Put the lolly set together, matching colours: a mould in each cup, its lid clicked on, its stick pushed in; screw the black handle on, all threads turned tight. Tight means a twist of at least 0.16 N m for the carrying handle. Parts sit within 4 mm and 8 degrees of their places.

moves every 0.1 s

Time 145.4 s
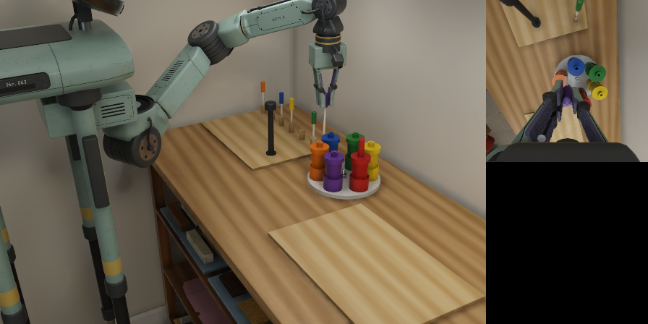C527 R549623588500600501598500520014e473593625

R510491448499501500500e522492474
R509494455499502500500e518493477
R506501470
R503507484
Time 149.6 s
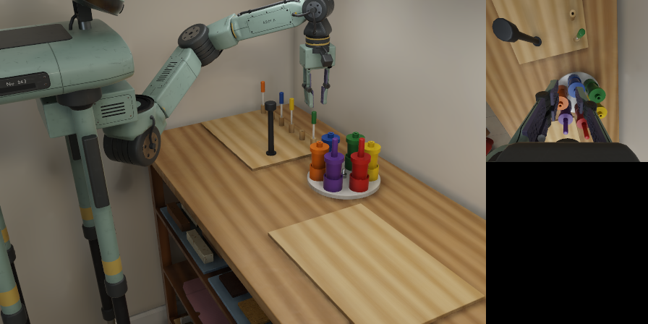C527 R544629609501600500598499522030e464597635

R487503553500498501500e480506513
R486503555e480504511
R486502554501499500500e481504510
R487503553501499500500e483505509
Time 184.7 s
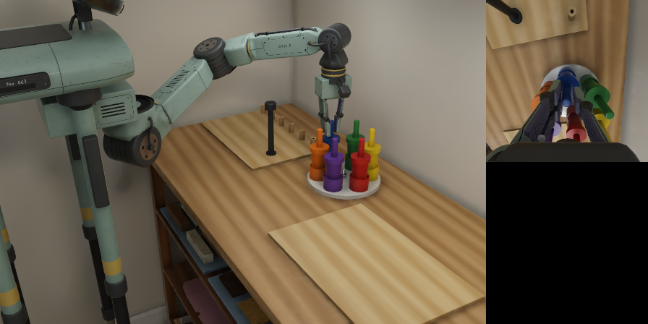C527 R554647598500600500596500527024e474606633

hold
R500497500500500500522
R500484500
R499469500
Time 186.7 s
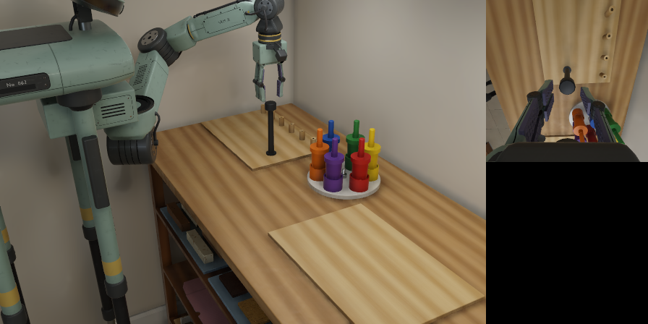C527 R514630625500600500592500539048e433602648

hold
R500509500
R500519500
R500526500
R500527500
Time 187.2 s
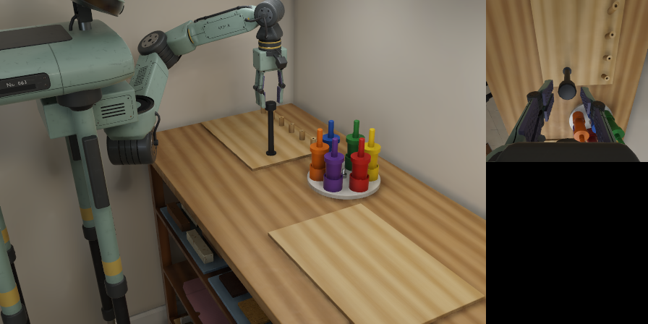C527 R514636625500600500592500539048e432605649

R499523500
R500516500
R500508500
hold
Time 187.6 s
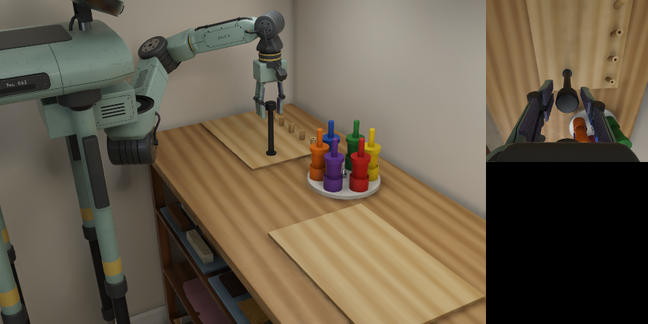C527 R514643625500600500592500539048e432608651

hold
R500500500500500500467
hold
hold
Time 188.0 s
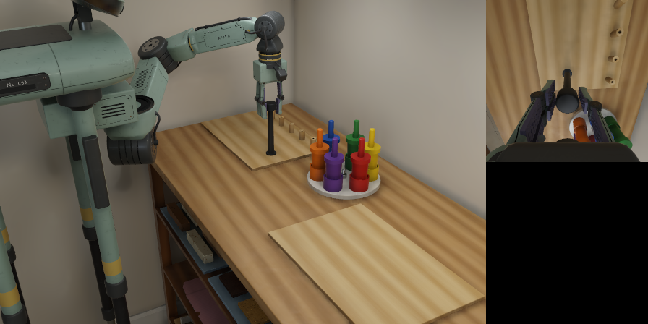C527 R514643625500600500592500539037e432609651

hold
hold
hold
hold
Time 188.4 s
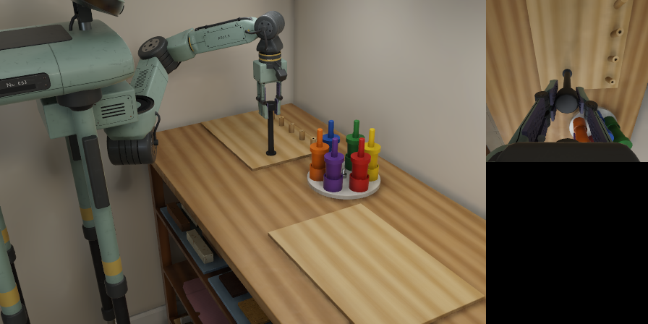C527 R514643625500600500592500539031e432609651

hold
hold
hold
R500486500
R501471498e504484494
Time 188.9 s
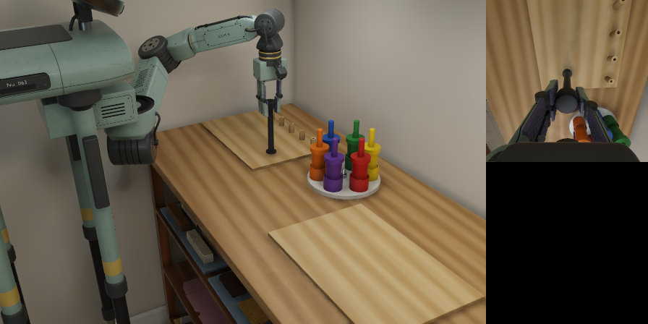C527 R514640625500600500592500539031e432608650

R508464489500499500500e512477490
R517468479500498500500
R527473470500498500500
R533476464500498500500
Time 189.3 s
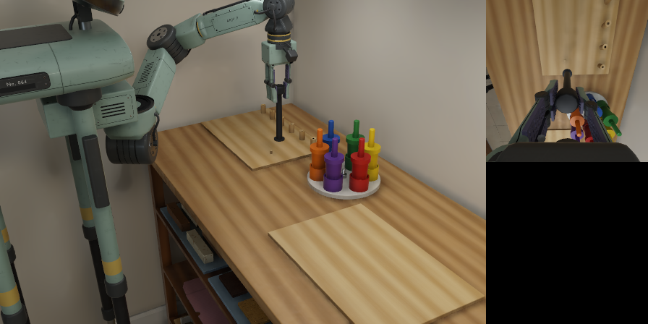C527 R521627615499600500591501541031e440599645

R537478461500497499500
R539479462500497499500e542480475
R540480465500497499500
R541481468500497499500
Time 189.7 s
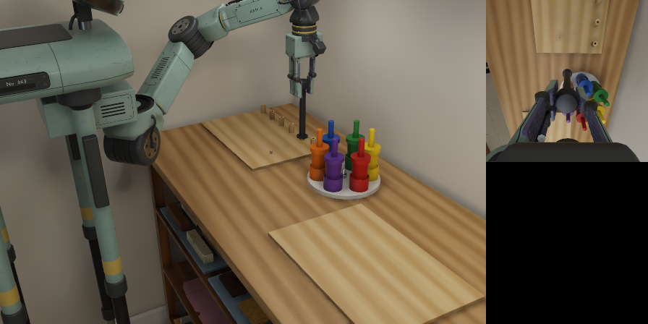C527 R537618600499600500589501545031e458591634

R538486473500498499500
R535490477500498499500
R534495479500498499500
R533500480e530499474
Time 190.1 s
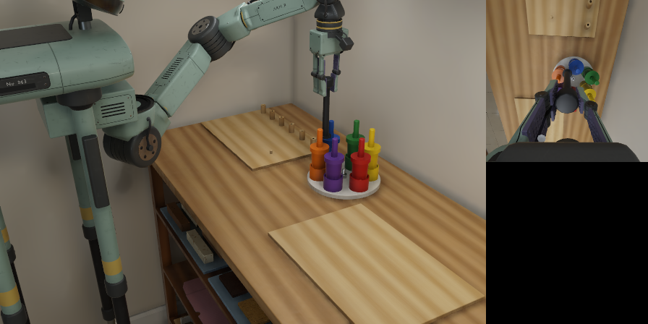C527 R551615589500600500588501548031e473589623

R532509481500498500500
R528518484
R520528489500498499500
R512534494500498499500
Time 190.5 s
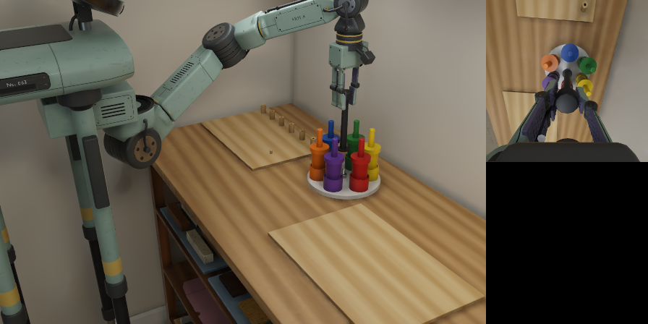C527 R561623583500600500587500550031e483592615

R504530498
R501523499500499500500e498506508
R500513500
R500506501
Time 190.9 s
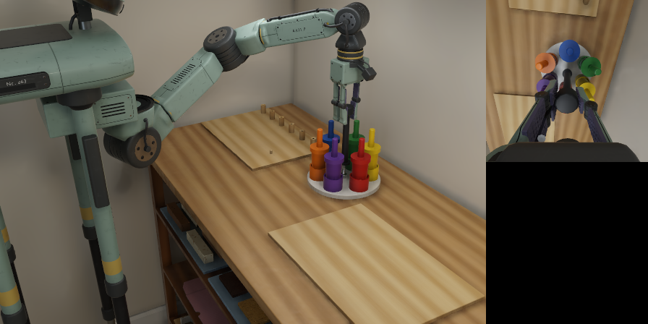C527 R562631582500600500586500551031e483595618

hold
hold
hold
R499506500
R499512500
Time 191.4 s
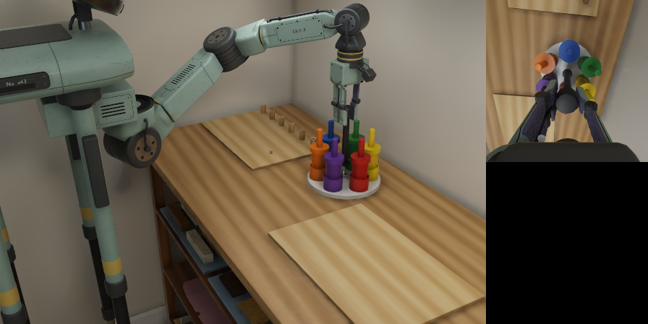C527 R562633582500600500586500551031e483596619

R499514500
R500511500
R500510500
R500509500
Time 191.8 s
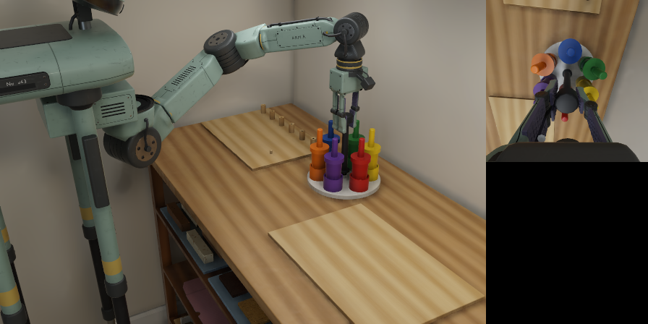C527 R562638582500600500586500551031e483598621

R500506500
R499504500
hold
hold
hold
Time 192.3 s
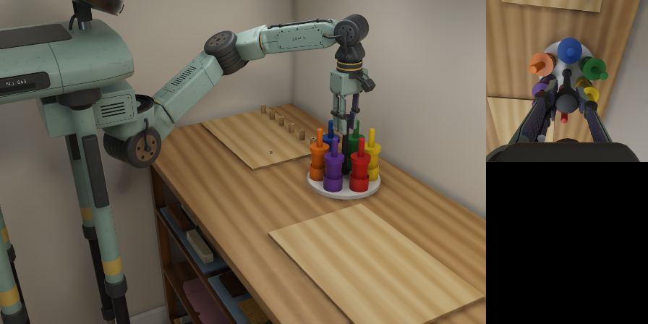C527 R562638582500600500586500551031e483599621

R499504500500523500500
R499504500500546500500e502509504
R499504500500558500500e503511504
R499504500500559500500e503511504
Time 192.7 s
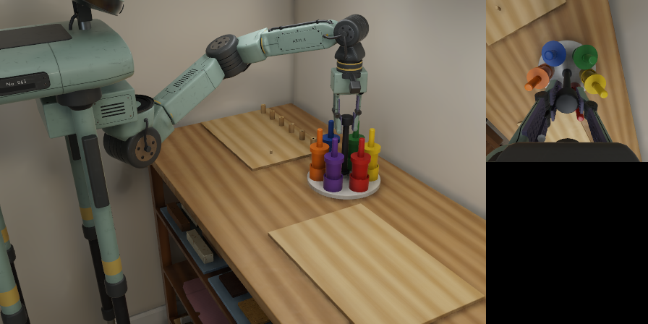C527 R562638582500600500600500493031e484602622

R499504500500560500500e503513504
R499504500500560500500e503512504
R499503500500559500500e504512503
R499503500500560500500
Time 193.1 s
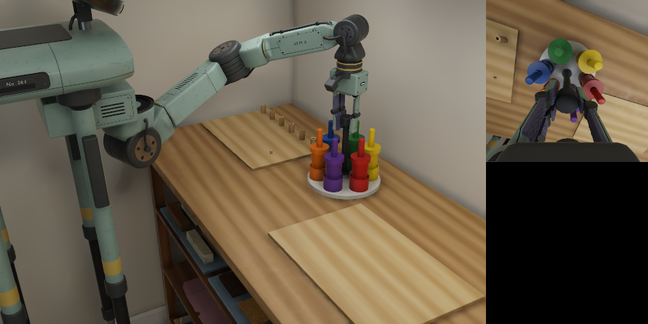C527 R562638582500600500561500421031e486606622

R499503500500559500500e503511503
R499503500500558500500
R499503500500559500500e501506502
R499503500500560500500e498498501
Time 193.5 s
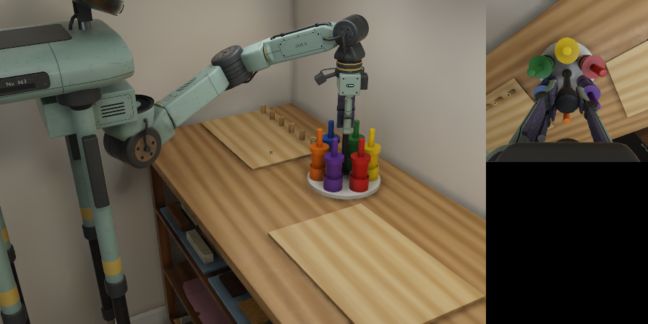C527 R562639582500600500483500401031e487609623

R499503500500559500500
R499503500500560500500e501504501
R499503500501559500500e499499501
R499503500501558500500e499496500
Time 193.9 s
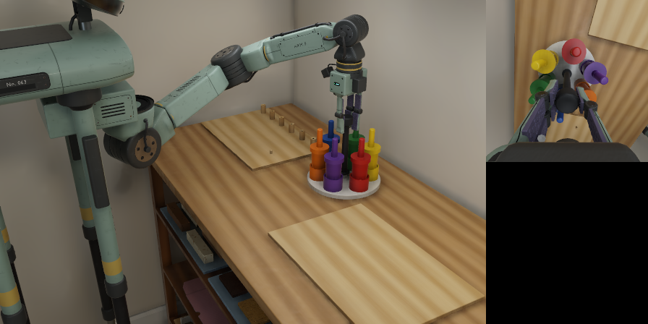C527 R562639582500600500416500446031e487609623

R499503500501559500500e500501501
R499503500501560500500
R499503500500561500500e500501501
R499503500500561500500e497496501
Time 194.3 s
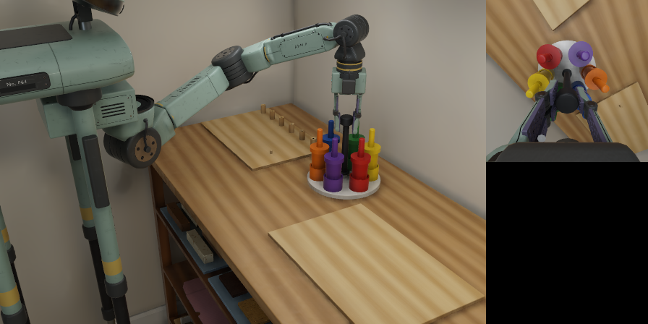C527 R562639582500600500403500526031e487610623

R499503500500560500500
R499503500500559500500e501506502
R499503500500559500500e498497501
R499503500500560500500e497496501
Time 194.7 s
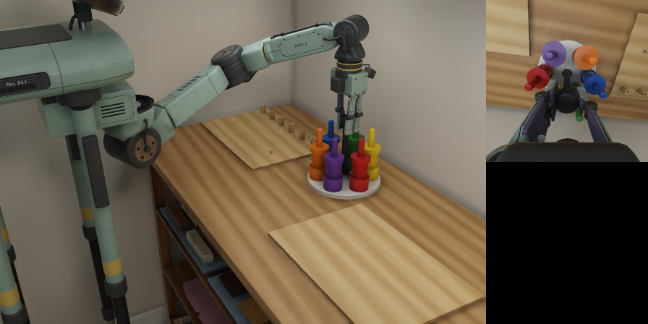C527 R562639582500600500455500589031e487609623

R499503500500559500500
R499503500500556500500e502508502
R499503500500536500500
hold
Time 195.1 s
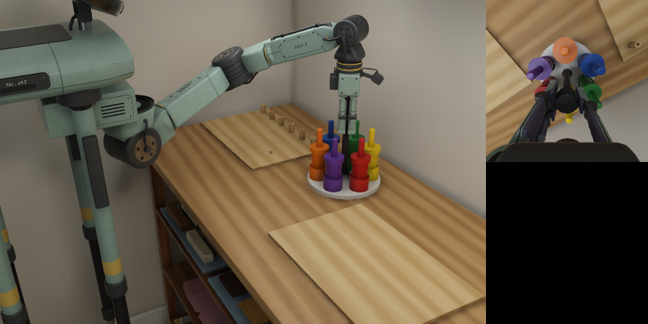C527 R562639582500600500515500599031e488610623

hold
hold
R499503500500500500511
hold
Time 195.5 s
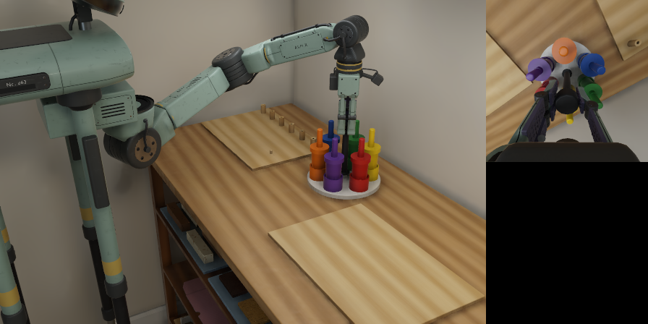C527 R562639582500600500516500599035e488610623

R499502500
hold
R500499500500488500500
R500500500500466500500e499494499
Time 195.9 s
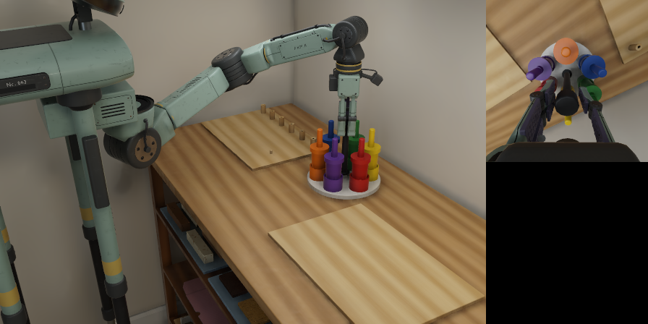C527 R561639582500600500504500600042e487611623

R500500500500448500500
R500500500500442500500e496490499
R500500500500442500500
R500499500500442500500e496489498
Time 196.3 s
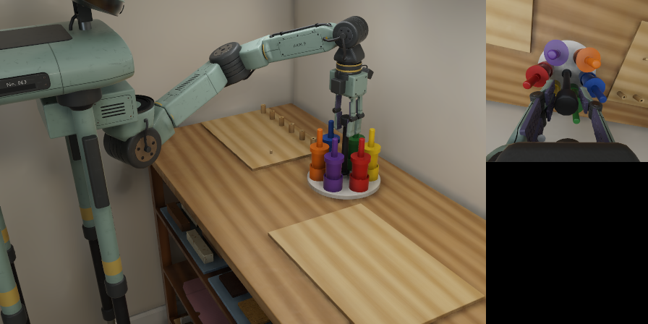C527 R561639582500600500430500572042e486607623

R500500500499441500500
R500500500499441500500e496488498
R500500500500442500500
R500500500500441500500e495487497
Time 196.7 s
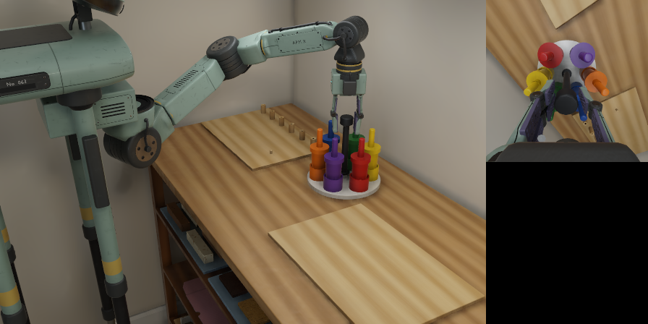C527 R562639582500600500400500498042e484603622

R500500500500441500500
R500500501500440500500e495489497
R500500500500441500500e499497499
R500500500500441500500
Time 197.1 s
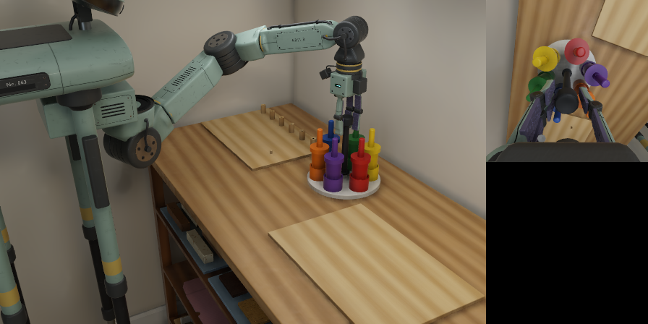C527 R561639582500600500435500424042e483599621

R500500499499441500500
R500500500500441500500e500501501
R500500500500442500500
R500500500500441500500e501504501
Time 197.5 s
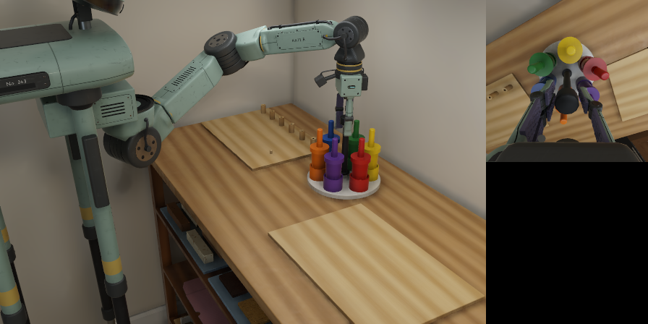C527 R562639582500600500512500401042e483599621

R500500500500441500500
R500500500500442500500
R500500500500441500500e500501501
R500500500500441500500
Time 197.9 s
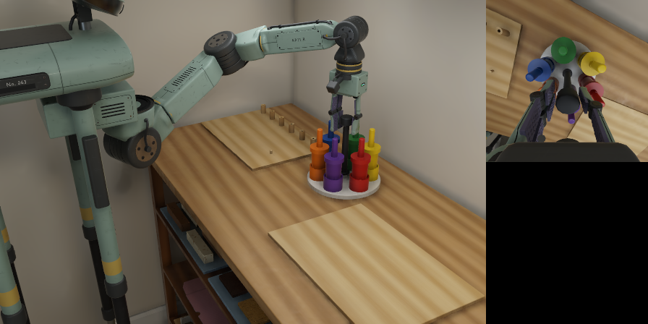C527 R561639582500600500582500443042e483599621

R500501500500441500500e500502501
R500500500500442500500
R500500500500441500500
R500499500500442500500
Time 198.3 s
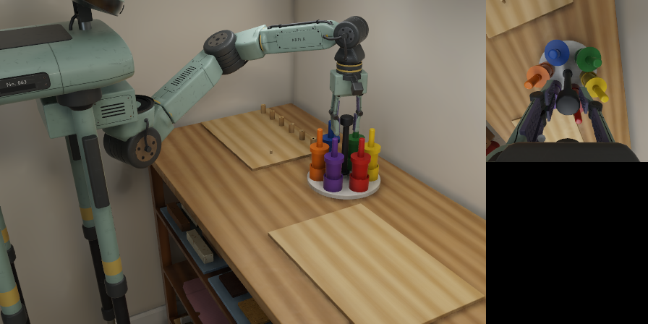C527 R561639582500600500597500522042e483599621

R500500500500454499500
R500500500500476500500
hold
hold
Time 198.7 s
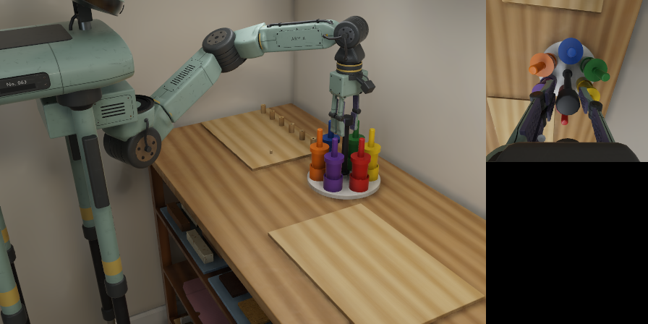C527 R561639582500600500586500552042e482597620

R500500500500501500473
hold
hold
hold
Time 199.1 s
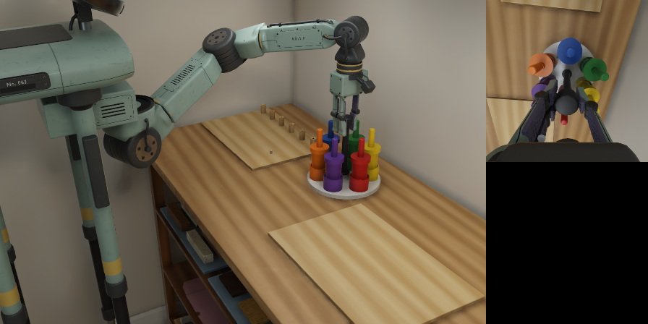C527 R562639582500600500586500551032e482597620

R499500500500500500500
hold
hold
hold
